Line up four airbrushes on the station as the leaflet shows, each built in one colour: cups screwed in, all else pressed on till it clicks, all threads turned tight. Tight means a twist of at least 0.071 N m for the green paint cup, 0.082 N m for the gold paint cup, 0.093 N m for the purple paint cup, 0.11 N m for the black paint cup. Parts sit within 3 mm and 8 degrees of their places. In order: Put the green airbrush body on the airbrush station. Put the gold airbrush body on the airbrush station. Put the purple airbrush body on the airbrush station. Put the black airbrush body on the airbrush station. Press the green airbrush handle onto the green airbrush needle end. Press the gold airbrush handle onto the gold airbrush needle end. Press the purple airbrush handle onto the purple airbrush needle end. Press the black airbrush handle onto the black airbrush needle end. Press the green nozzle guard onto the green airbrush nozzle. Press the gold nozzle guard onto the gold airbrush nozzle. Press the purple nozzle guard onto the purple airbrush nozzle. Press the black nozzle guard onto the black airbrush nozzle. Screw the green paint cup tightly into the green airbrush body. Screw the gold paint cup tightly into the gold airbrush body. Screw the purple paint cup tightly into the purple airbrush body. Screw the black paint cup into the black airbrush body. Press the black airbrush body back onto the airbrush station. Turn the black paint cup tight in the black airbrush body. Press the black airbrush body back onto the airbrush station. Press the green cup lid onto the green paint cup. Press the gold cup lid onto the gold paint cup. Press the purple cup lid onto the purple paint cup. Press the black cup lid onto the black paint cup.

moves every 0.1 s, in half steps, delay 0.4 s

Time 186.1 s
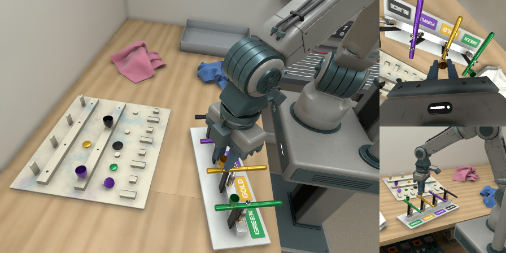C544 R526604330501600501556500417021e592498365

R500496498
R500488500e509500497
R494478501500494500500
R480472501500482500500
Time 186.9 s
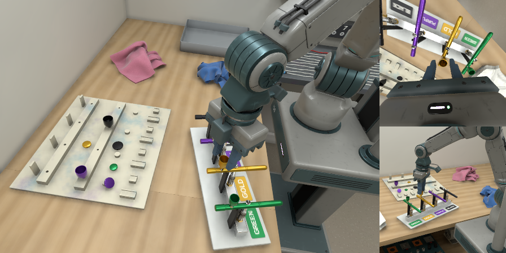C544 R525600330500600501558501419034e593498365

R394504503500406500500
R392504502500404500500
R392502502500404500500
R390500502498406500500
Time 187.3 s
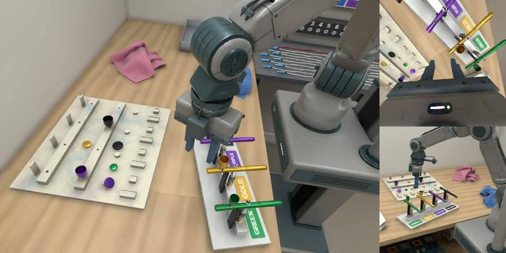C544 R510598331500600501588500453040e585501363

R392504502498406502500
R396516503500408502500
R400528502500412502500
R405546500500416500500
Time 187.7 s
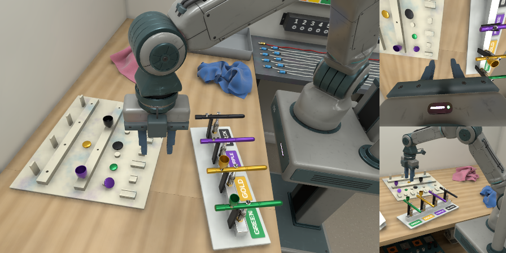C544 R488598332500600501598499519040e567510362

R408558503500420500500
R415562502500426502500
R425556500498434502500
R443542501498450502500
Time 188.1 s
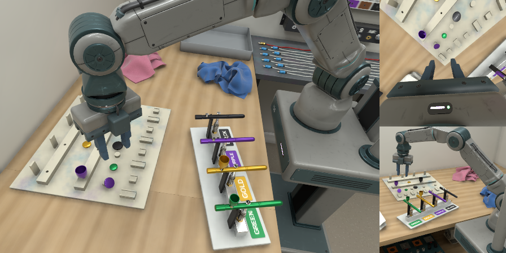C544 R466602332500600500567500574040e549524363

R464528500500468502500
R484510499500484502500
hold
hold
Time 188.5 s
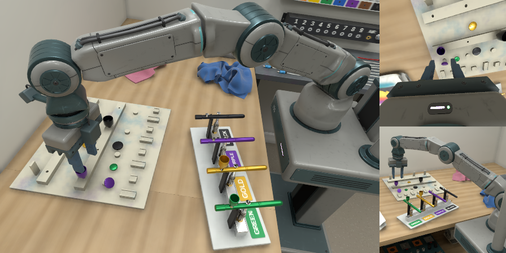C544 R450614333501600500523500597040e533548365

R500500500
R500502500
R500510500
R500516502
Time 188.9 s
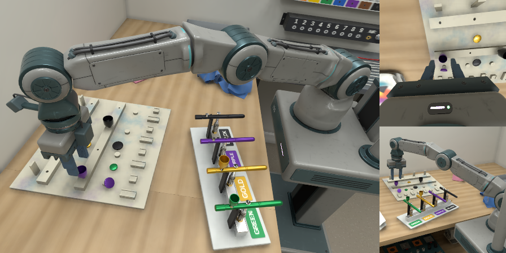C544 R446617333500600499512501599040e528559365

R498526502
R498530502
R500528502
R500522500
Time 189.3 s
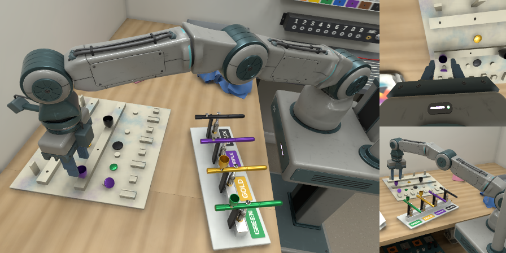C544 R446618333500600499513501599040e528559365

R500514500
R500508500
hold
hold
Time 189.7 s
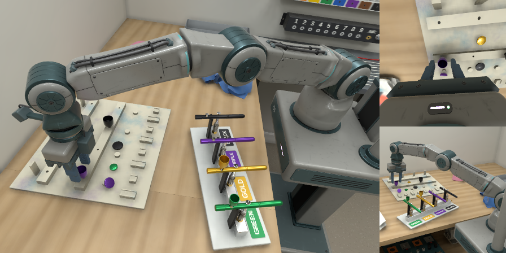C544 R446624334500600499513501599040e528560365

R500500500500500500460
hold
hold
hold
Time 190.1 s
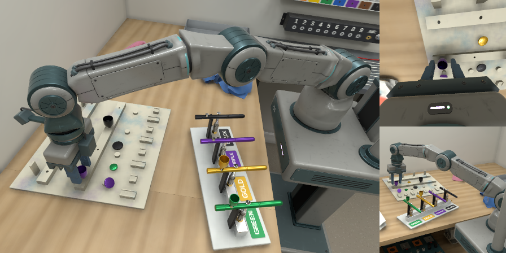C544 R446625333500600499513501599040e528560365

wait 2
R500494500
R502486500
R506470503500492500500
R513456504500480500500
R529446509500458500500
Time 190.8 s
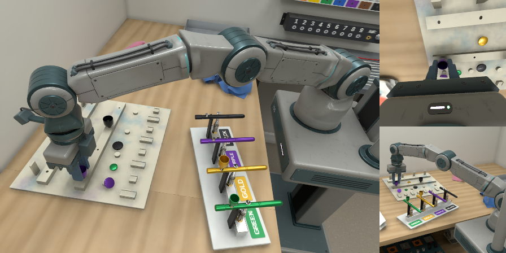C544 R446625333500600499513501599024e528560365

R546442514502436500500
R562440516502414500500
R570442520502402500500
R572446520500398498500
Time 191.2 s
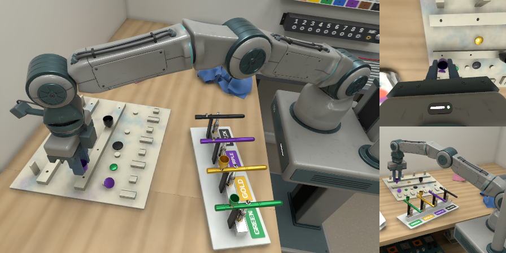C544 R448618334500600499503501600024e529555365

R572452518500398498500
R572466520502396498500
R574478518502396500500
R574488518500396500500
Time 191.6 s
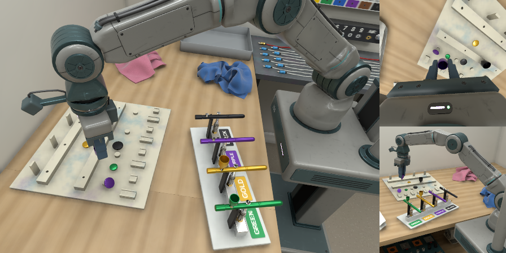C544 R461607337499600500444500583024e539533370

R572496520500396498500
R572500520502396498500
R572500520502396498500
R572498518500398500500
